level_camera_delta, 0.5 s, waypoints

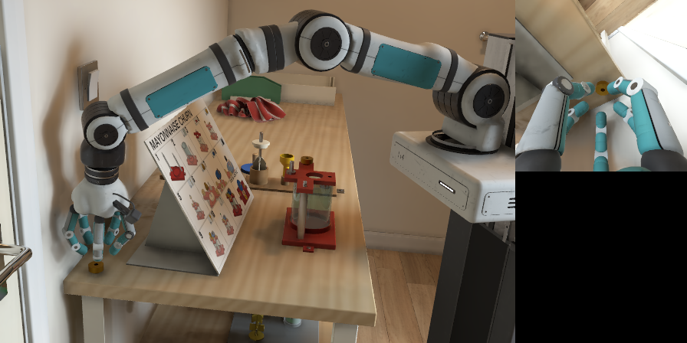R -278 522 997, -11 99 13, -99 -12 9, 42, tips 0 -29 146, 27 -9 147, 16 23 146, -17 24 147, -27 -9 146. Base. Camera 1433, 2 34 94, 100 -5 0

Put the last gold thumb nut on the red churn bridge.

R495533504501500501500t500501500i499501500m500500500r500500500l501501500 B500500500
